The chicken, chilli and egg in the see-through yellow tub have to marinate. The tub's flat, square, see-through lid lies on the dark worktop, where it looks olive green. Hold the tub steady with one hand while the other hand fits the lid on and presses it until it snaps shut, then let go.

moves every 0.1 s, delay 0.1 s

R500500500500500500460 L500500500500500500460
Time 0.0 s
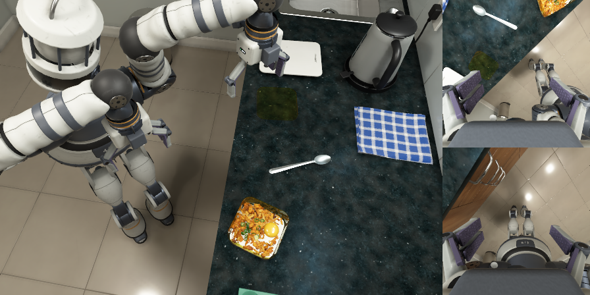C559 R450665344500600500419500442120e390624318 L517643381500600500419500442120e456615385

R505507500504499498460 L505509506500500500460
R514517499511497495460 L512522515500500500460
R520524499516496493500 L519534522
R521526500518496492500 L523540526501500500460
R521526503518496491500 L524543529501500500460e516506495
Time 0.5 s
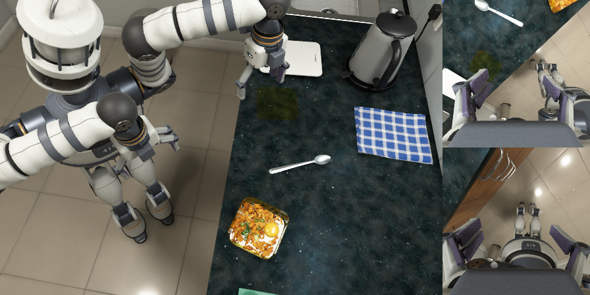C559 R457673344507598519422518440120e391632310 L524656389499600500419499442078e459615386

R520525504517496491500 L524543531500500499472e523513486
R520525505517496490460 L524543530e527516485
R520525506517497489460 L525544530501500499500e530516489
R519525508517497489460 L525544530e532514496
R519524509517497489460 L525543531e532511504
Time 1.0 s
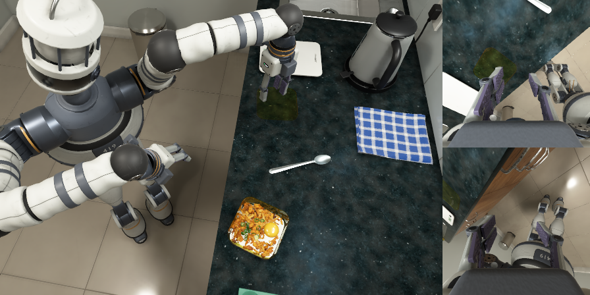C559 R467686347521585548432548445060e392648299 L536678404499600499419499442050e473622381

R518523510516498488472 L523542529e531510508
R517522511516499487500 L522540527
R516520512516500486500e498543487 L520534524
R516520513515501487500e498545489 L517530521
R515519514514501486500 L514524516
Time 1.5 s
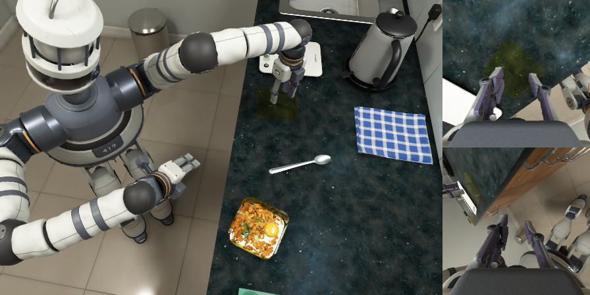C559 R476697353536563569446574460033e392668292 L546697418499600500419499442050e488627387

R514517515514502485500 L511518512
R510512512511502488500 L507511508
R505506505
hold
L500500500
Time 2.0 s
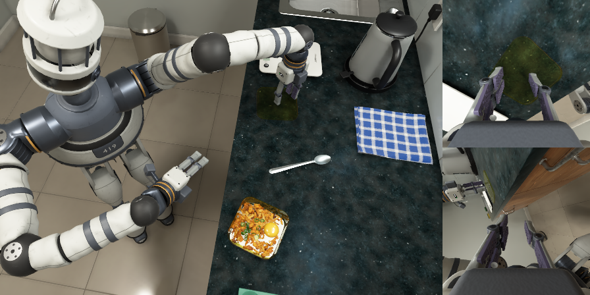C559 R480702358545546576457586473033e391681290 L549702421500600500419500442050e492628389

hold
L500501500
L500502499
L500504498
L499506498
L499506498
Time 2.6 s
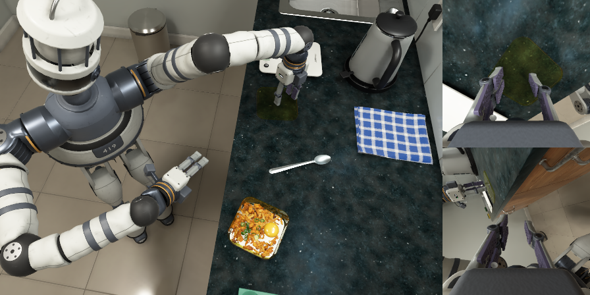C559 R480702358545546576457586473033e391681290 L549704421500600500419500442050e492629389

L500505498
L500504499
L500504500
L500503500
L500503500
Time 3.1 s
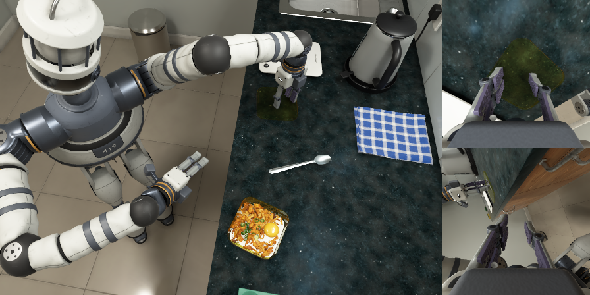C559 R480702358545546576457586473033e391681290 L549706420500600500419500442050e493629389

L500500500
hold
hold
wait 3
Le500498503
Le498493509
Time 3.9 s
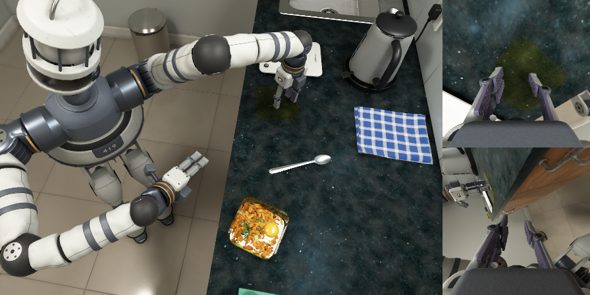C559 R480702358545546576457586473033e391681290 L549706420500600500419500442050e492629389

Le497490513
R503504505503501496500 L500501499
R508509511508503490500 L499502497500499500500
R509512515511506486500 L491502488500498500500
R508511516511507485500 L482502477500497500500e481498479
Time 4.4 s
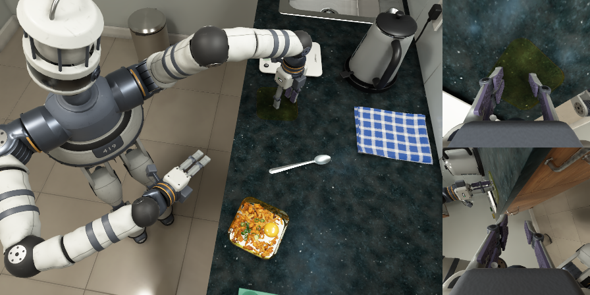C559 R483705361553534578467593482033e390690291 L548706418500600500419500441050e490626391

R506509516510508485500 L477502471500497500500e477499475
R505508516510510485500 L477502470500497501500
R504507516509512486500 L478502471500497501500
R503506515507513487500 L478502472499497501500
R503504515506514488500 L478502471499497501500
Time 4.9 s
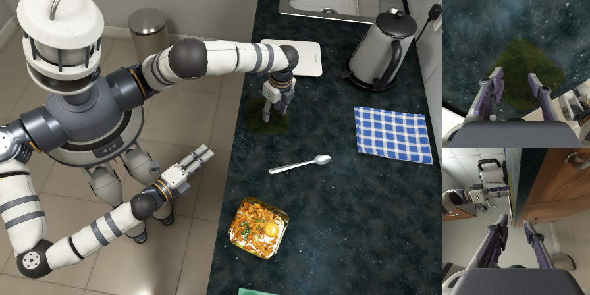C559 R485709369572507570489599501033e387705294 L537706404501600500423501437049e478625380

R502502514506515488500 L478502472500497501500e475503481
R502501512505516490500 L478502471500497501500
R502501509503518492500 L478502472499497501500
R502502508501519495500 L478502473499497501500
R502502507499520498500 L479502475499497501500
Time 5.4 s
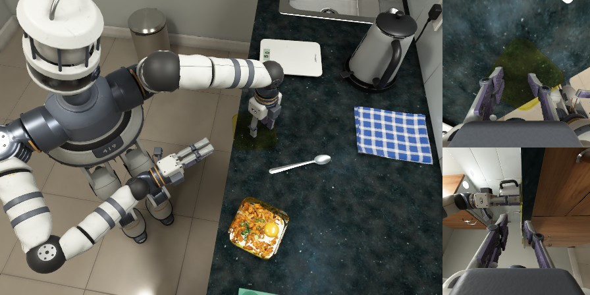C559 R486710375588489546507599509033e395701297 L526706390501600500426501433049e464626372

R501501504498520501500 L482502477500497501500
R499501503497519503500 L485502480
R497502502496518506500 L487502483499498501500e487498500
R496502502496517508500 L489502487e491492507
R497501501497512507500 L493502491e496492507
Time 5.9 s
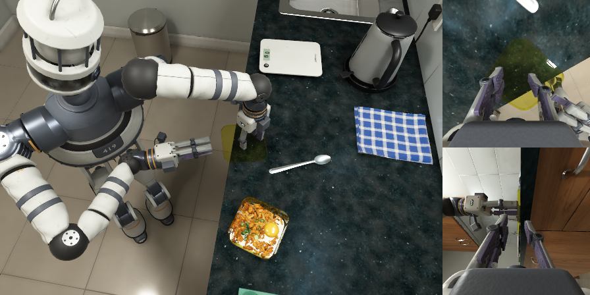C559 R485711376599497515503600501033e406702305 L519706381501600500429501430049e456626370

R499500501498506504500 Le499496504
R500500500
hold
hold
hold
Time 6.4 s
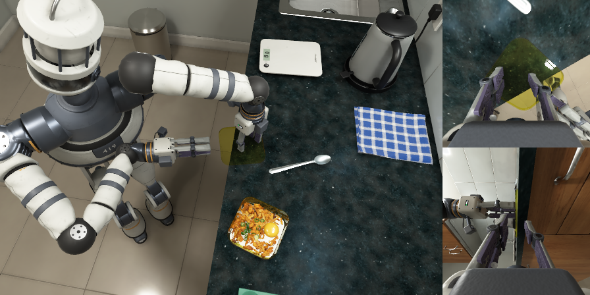C559 R485711376600501510499600499033e408702307 L518706380500600500429500430049e455625371

R514500502
R526500503
R527500504
R519500503
R510500501
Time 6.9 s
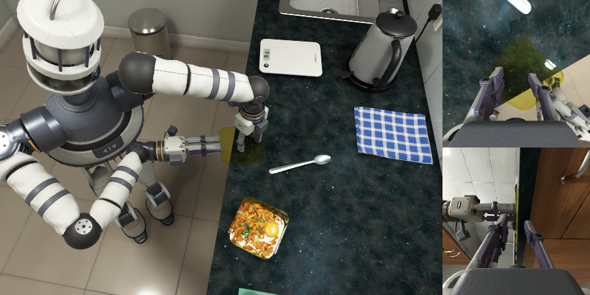C559 R494711378600501510499600500033e412701310 L518706380500600500429500430049e455625371

R504500500
R501500500
hold
hold
R500500500500500500468
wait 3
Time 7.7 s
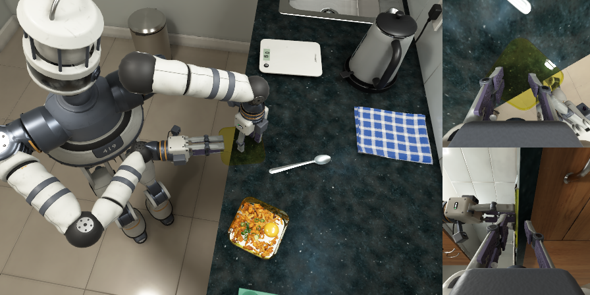C559 R495711378600501510499600499023e412701311 L518706380500600500429500430049e455625371

hold
hold
hold
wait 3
L503493499500496501540
L506485498500493503540
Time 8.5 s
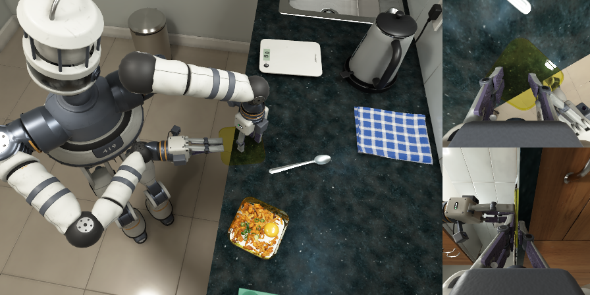C559 R495711378600500510500600500006e412701311 L518706380500600500429500430049e455625371

L509477495500489505540
R500500500 L512476492500485506540
R500495499 L516477489500483506540
R499489496 L518480485500484506540
R498483491500502500500 L519484482500484507521
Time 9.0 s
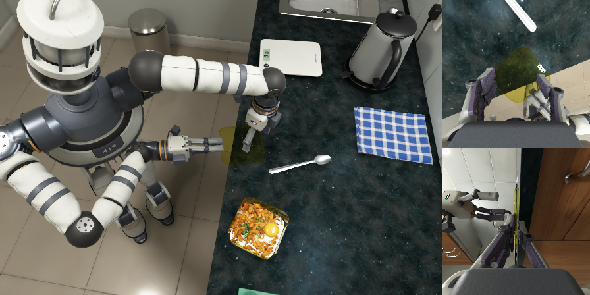C559 R495710378600500510500600500006e412700310 L524695376491600499448495415094e464626372

R497479487500504500500 L520489479500483507500
R496477481500507499500 L520494477500483506500
R495478475500509499500 L520497475499483506500e530516499
R494480471500511499500 L519501474499483506500
R494483468500512499500 L518504473499483506500
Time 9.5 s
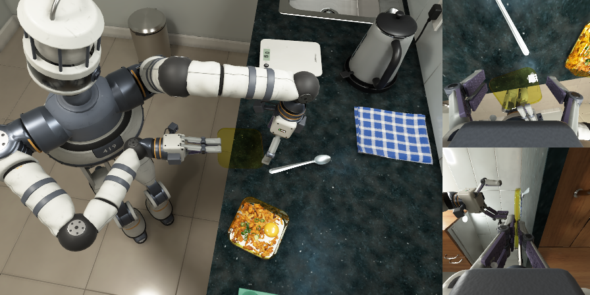C559 R493699368600500500500600499006e410693306 L534690365480598496476491403110e480633372

R495487468500511499500 L516507473499484506500
R495489466500511499500 L514508472499484506500
R496491465500511499500 L512510471499483506500
R497493464500511499500e490501492 L510512471499483506500
R499495464500511499500 L507513471499483506500
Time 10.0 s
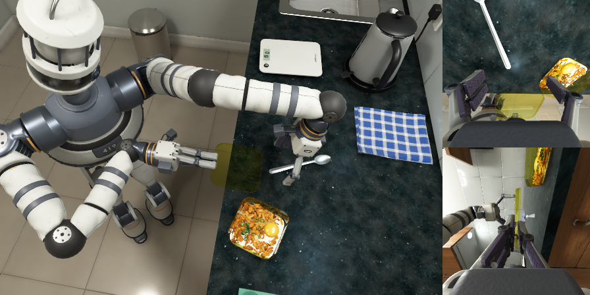C559 R490693351598499481501600499006e405691301 L541693351472595490506491401110e494644375

R501497464500511499500 L505514470498483506500
R504498464499511499500 L501514471498483506500
R506500465499511499500 L498515471499483506500
R510502467500511499500 L495514473499483506500
R514503469500510499500 L494513476499483506500
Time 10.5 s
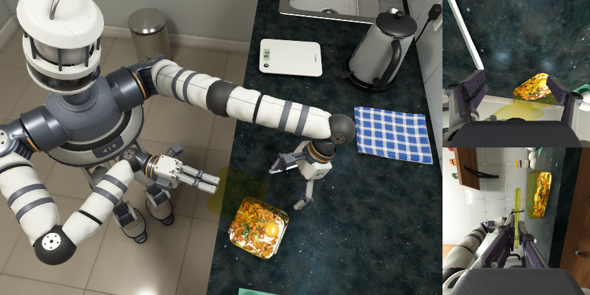C559 R492692333593498463502600498006e402691298 L542700336466592481535493407110e500653375

R516504475 L492511480499483506500
R516505480500502500500 L491509484499483507500
R513504487 L492506487499484506500
R511503493 L494504492500485506500
R506502498 L497502496500490504500
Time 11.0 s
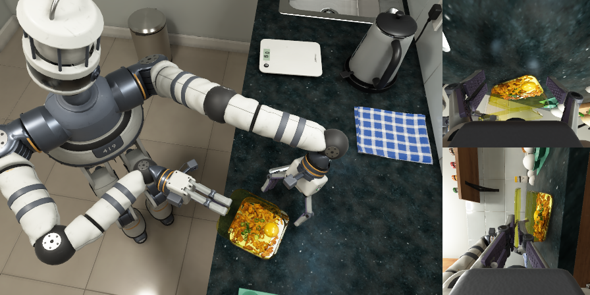C559 R500694322590497456503600498006e402691299 L538705328463588469562498421110e497653372

L499501499
hold
R500500500
hold
R501501500500500499500 L498501498499502501500
R501502501499500498500 L493502496498504502500
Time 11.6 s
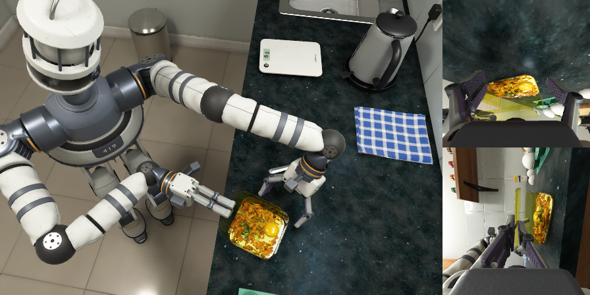C559 R501694322590497456503600498006e402691299 L538706327463587467566500425110e497652372

R500505501499500498500 L490503495498505503500
R500506501499500498500 L490503494498505503500e499507496
R500507501499500498500 L492503495499504502500
R501508501499500498500 L495503497
R500507501 L497501498500501501500
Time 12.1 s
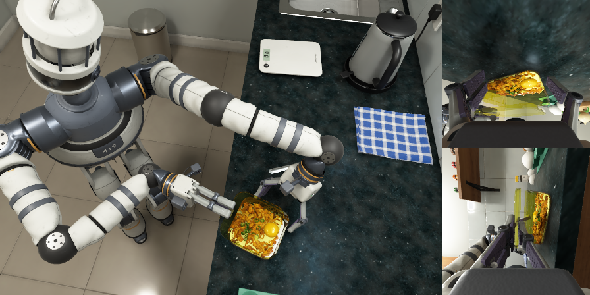C559 R501697322590493456506600497006e403694300 L533707325457584468560500420110e496655370

R500506501 L498501499
R500506501 L499501499
R501505500
R500504500
hold
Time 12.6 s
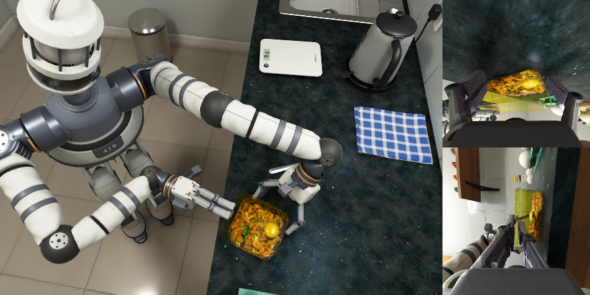C559 R501700323590492456507600496005e403695300 L533707324456584468560501420110e496655370

R500500500
hold
hold
hold
hold
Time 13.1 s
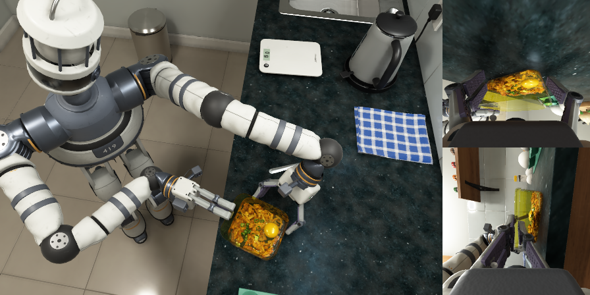C559 R501700323590492456507600496005e403695300 L533707324456584468560501420110e496655370

hold
hold
hold
hold
hold
